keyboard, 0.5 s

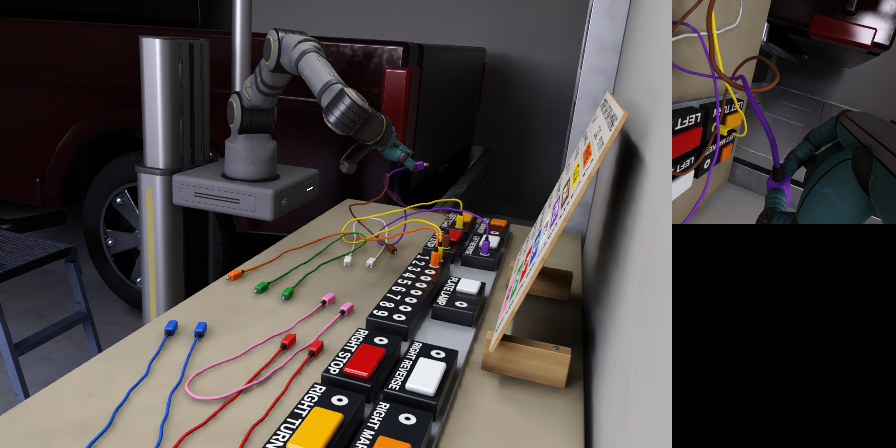R 169 227 1139, 83 56 4, -2 -4 100, 4, tips 14 27 91, 15 49 93, 6 38 53. Base. Camera 432, 2 29 96, 100 -6 0

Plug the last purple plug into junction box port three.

> s10 i8 e14 j7 x4
